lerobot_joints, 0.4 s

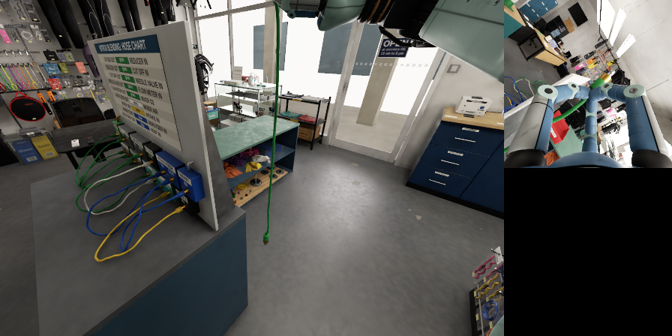R joints 35 -6 73 106 89 -18, 447 36 661, 52 84 17, 68 -53 51, 1, tips 0 -5 134, 6 6 129, -7 11 134. Torso joints 149. Base. Head -17 32. Camera 68 183 562, 81 -25 -52, -30 -95 0
{"j1.pos": 34.9, "j2.pos": -5.7, "j3.pos": 73.1, "j4.pos": 106.2, "j5.pos": 88.6, "j6.pos": -18.2, "grip.pos": 1, "thumb_x.pos": 0.0, "thumb_y.pos": -4.6, "thumb_z.pos": 134.1, "index_x.pos": 6.2, "index_y.pos": 6.0, "index_z.pos": 128.8, "middle_x.pos": -7.0, "middle_y.pos": 10.6, "middle_z.pos": 134.4, "t1.pos": 149.0, "forward.pos": 0.0, "left.pos": 0.0, "turn_left.pos": 0.0, "pan.pos": -17.3, "tilt.pos": 31.7}

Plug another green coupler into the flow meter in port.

{"j1.pos": 34.9, "j2.pos": -5.8, "j3.pos": 73.1, "j4.pos": 106.1, "j5.pos": 88.5, "j6.pos": -18.2, "grip.pos": 10, "thumb_x.pos": 0.0, "thumb_y.pos": 15.8, "thumb_z.pos": 116.0, "index_x.pos": -9.7, "index_y.pos": -5.3, "index_z.pos": 113.7, "middle_x.pos": 15.8, "middle_y.pos": -8.8, "middle_z.pos": 108.1, "t1.pos": 149.0, "forward.pos": -4.9, "left.pos": 8.6, "turn_left.pos": -0.8, "pan.pos": -17.3, "tilt.pos": 31.7}
